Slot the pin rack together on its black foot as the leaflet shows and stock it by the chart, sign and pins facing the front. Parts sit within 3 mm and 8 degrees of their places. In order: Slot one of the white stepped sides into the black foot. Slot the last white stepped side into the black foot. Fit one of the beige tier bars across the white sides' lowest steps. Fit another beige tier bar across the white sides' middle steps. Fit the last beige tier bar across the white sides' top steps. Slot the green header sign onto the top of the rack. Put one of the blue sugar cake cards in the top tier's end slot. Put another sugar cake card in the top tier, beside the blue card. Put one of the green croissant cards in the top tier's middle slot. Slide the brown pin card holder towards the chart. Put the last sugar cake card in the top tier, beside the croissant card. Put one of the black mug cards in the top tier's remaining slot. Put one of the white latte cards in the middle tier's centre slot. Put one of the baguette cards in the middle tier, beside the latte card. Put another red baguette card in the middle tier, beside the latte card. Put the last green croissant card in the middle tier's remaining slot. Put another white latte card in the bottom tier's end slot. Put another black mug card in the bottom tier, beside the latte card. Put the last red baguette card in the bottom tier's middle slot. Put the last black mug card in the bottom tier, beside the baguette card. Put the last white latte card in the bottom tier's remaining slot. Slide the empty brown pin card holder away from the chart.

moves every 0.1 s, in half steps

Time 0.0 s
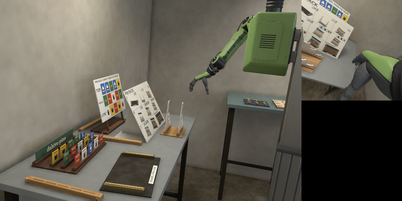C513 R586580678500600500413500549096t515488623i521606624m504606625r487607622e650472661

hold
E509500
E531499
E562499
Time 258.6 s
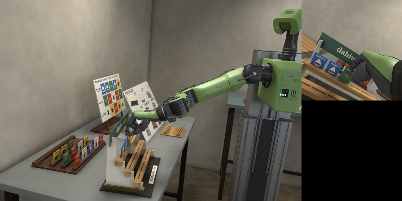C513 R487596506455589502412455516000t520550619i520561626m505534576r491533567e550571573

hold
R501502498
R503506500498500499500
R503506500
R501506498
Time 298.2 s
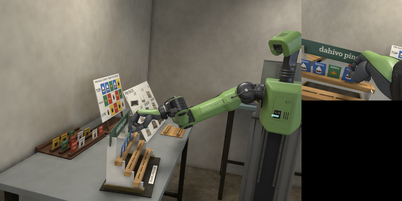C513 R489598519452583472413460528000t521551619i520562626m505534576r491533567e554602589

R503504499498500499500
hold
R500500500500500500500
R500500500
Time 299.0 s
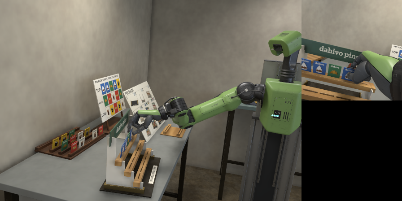C513 R490599519452583471413460529000t522541623i520568626m505534576r491533567e554602590

Rt500494503i500503500
Rt498502500i500499500
Ri500497500
Rt498503499
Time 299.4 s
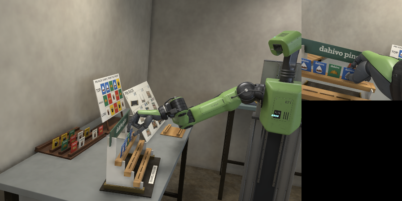C513 R490599519452583471413460529000t521540624i520568626m505534576r491533567e554602590

hold
hold
hold
R500488500
R500476500
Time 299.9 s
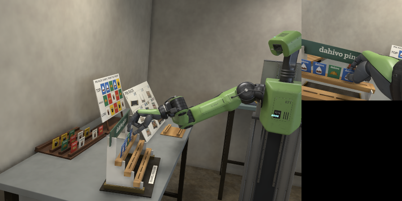C513 R489597519452583471413460529000t520541624i520567626m505534576r491533567e554602589

R501466498502500501500
R501458498502500501500
R501436498
R500416500
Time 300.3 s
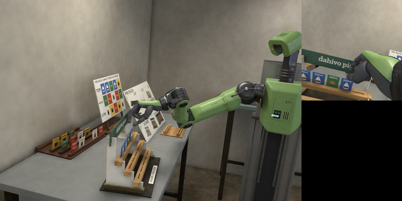C513 R489585518452583472413459529000t520541624i520567626m505534576r491533567e552600584

R500416500500500500500
R501434503
R501464503
R499488502
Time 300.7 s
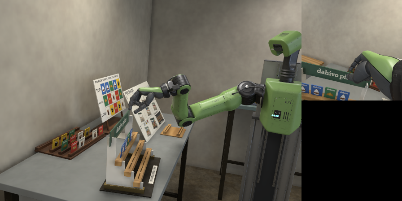C513 R490574518452583472413459529000t520541624i520567626m505534576r491533567e550595577

hold
hold
R502500501 B501500499
B508500493
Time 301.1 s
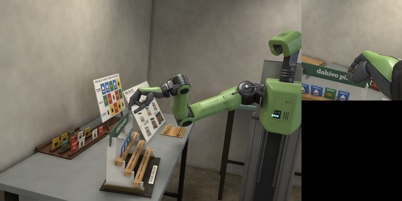C513 R490574518452583472413459529000t520541624i520567626m505534576r491533567e550595577

B521500482
B536499467
R495504494 B548497453
B556496446
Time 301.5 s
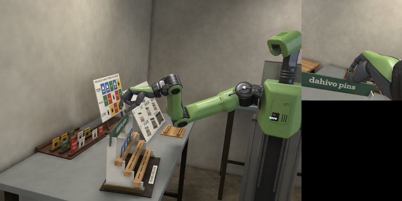C513 R477574519449583477416459536000t520541624i520567626m505534576r491533567e544595573

B558496446
R500500500 B556496450
B549496456
B539497466
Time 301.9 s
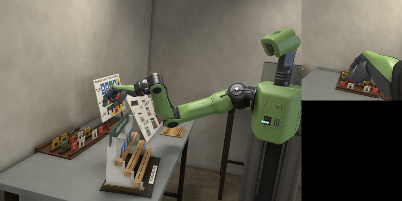C513 R460574526447583484422459547000t520541624i520567626m505534576r491533567e533595570

B525498479
hold
R504496500
hold
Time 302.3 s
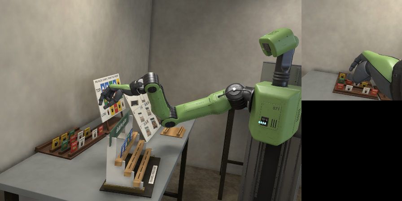C513 R457574528446583485423459549000t520541624i520567626m505534576r491533567e530595570

hold
hold
hold
hold
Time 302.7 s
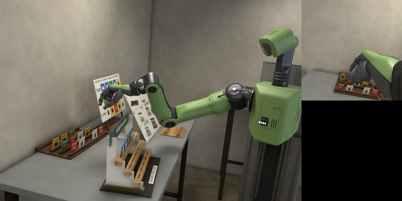C513 R457574527446583485423459549000t520541624i520567626m505534576r491533567e530595570

hold
hold
R483512517508502496500 B500500500
R466526536518502493500
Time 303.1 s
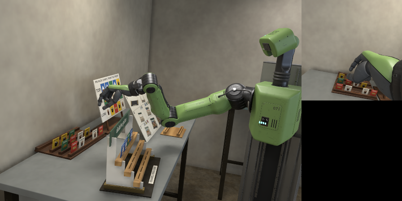C513 R455576530448585489422459548000t520541624i520567626m505534576r491533567e530595570

R453538551527502492500
R448542561529502490500
R450544567529502488500
R452542571529502488500
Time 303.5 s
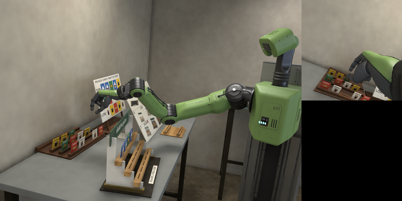C513 R444585544456589508419456540000t520541624i520567626m505534576r491533567e530593575

R454542573527502490500
R458544574527500490500
R460544576527500488500
R462542576525500487500
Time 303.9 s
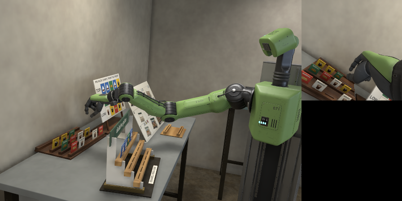C513 R435595561464590526415457531000t520541624i520567626m505534576r491533567e531591579

R465542578523498489500
R469544578523498491500
R474552575521496491500
R478558565519496491500
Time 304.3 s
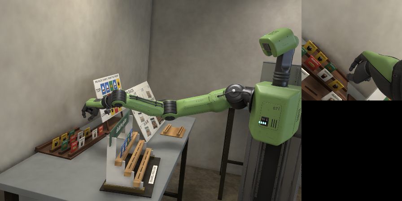C513 R428606578470587539411460522000t520541624i520567626m505534576r491533567e531590582

R488562541510496495500
R497558516
R502538504
hold
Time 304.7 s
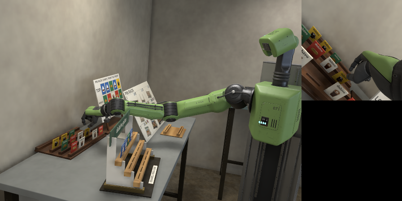C513 R427616582471586541410461520000t520541624i520567626m505534576r491533567e533592584

hold
R500498498
hold
R500500498500500500500
hold
R500498496
hold
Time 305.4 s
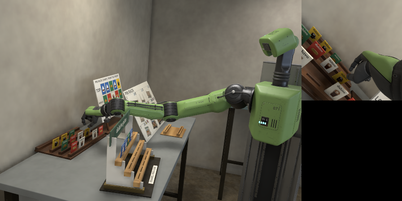C513 R427616582471587541410461520000t520541624i520567626m505534576r491533567e533592584

hold
R500500500
hold
R502508500500500500500
R502524500500498500500
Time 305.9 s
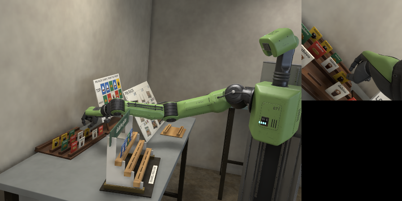C513 R428617582471587541410461520000t520541624i520567626m505534576r491533567e533592584

R500534500
R500532502498498500500
R500520500
R502508500
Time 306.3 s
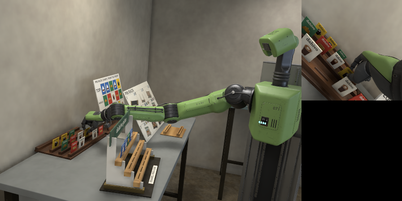C513 R428623582470587540410461519000t520541624i520567626m505534576r491533567e534594584

hold
hold
R500500500
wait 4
Rt501508497i501492500
hold
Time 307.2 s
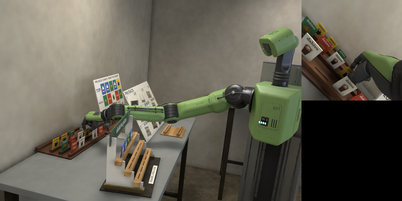C513 R428623582470587540410461519000t520545622i521563626m505534576r491533567e534594584

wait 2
Rt500504499i499496499
Rt500505498i499495498
Rt500506498i499494498
Rt501507497i499494497
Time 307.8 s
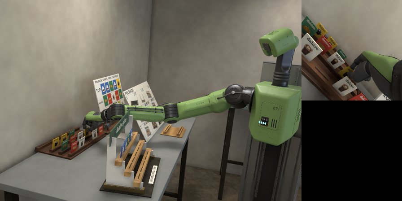C513 R428623582470587540410461519000t520548622i521560626m505535576r491533567e534594584

Ri499493497
Rt501507496i500492497
hold
hold
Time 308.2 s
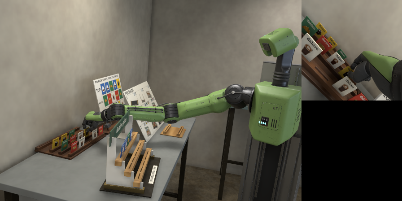C513 R428623582470587540410461519000t521549621i521560625m505535576r491533567e534594584

R500490500
R500480500502500500500
R500472500
R502466500502502500500
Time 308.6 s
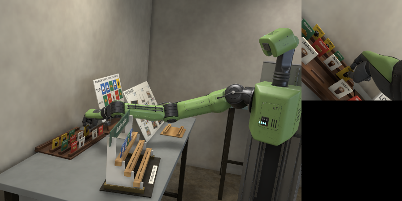C513 R427618582471586541410460519000t521549621i521560625m505535576r491533567e534593584

R510440495504506498500
R519416489504508496500
R525404485504506496500
R529404486504506494500
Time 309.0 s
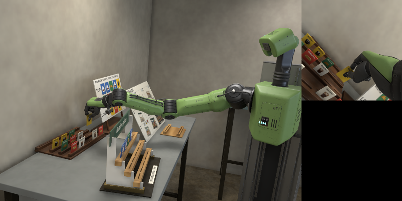C513 R432601580474586545410462522000t521549621i521560625m505535576r491533567e531589584

R531406490
R533408490502504496500
R535408490500502498500
R535406490
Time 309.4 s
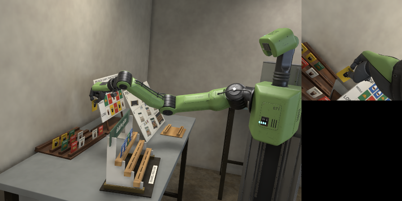C513 R439580577477586546410464523000t521549621i521560625m505535576r491533567e529583583

R537406492498498500500
R537408492498496502500
R539410492498494504500
R539412492496494506500
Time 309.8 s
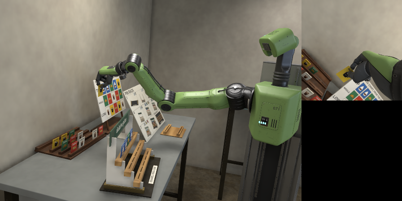C513 R447560575473586543410462521000t521549621i521560625m505535576r491533567e527577582

R534422496496494506500
R530440498498494504500
R518466499
hold
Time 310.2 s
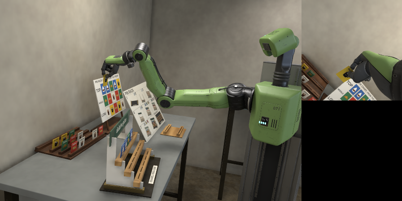C513 R452549575470586540410460518000t521549621i521560625m505535576r491533567e526573580

hold
hold
hold
B494500507
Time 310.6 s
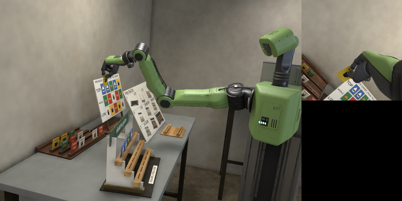C513 R452549575470586540410460518000t521549621i521560625m505535576r491533567e526573580

B485500519
R502498500500500502500 B474499533
R504496500 B464499545
R504498498 B456498555
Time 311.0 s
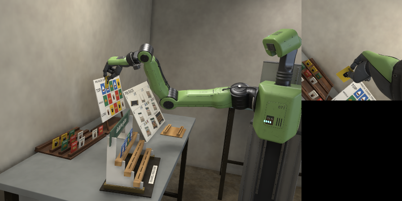C513 R457549562465586537409460508000t521549621i521560625m505535576r491533567e529573577

B449497563
B444497570
B442496573
R502498501 B441496575
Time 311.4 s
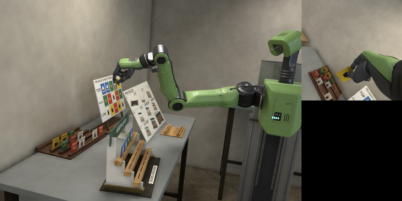C513 R471549541458586528409459488000t521549621i521560625m505535576r491533567e538573571

B442496572
B445496568
B450497562
B458498552
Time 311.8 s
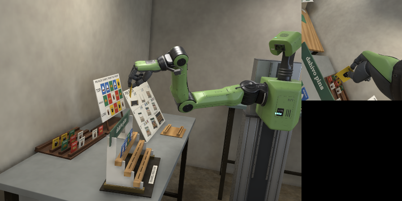C513 R488549524453586519414459470000t521549621i521560625m505535576r491533567e548573567

R497500498 B467498541
R497502498 B476499530
B486499516
R497500500
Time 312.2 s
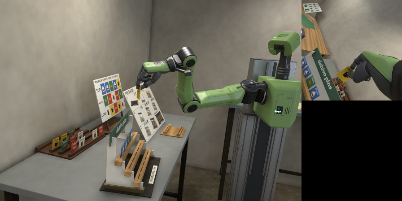C513 R494549519452586516416459464000t521549621i521560625m505535576r491533567e552573566

hold
R500500497
hold
hold
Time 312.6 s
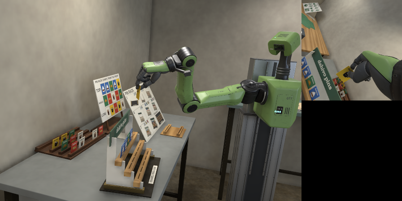C513 R494549519452586516416460464000t521549621i521560625m505535576r491533567e552573566

hold
hold
R502528504502508497500 B500500500
R503558510502518494500
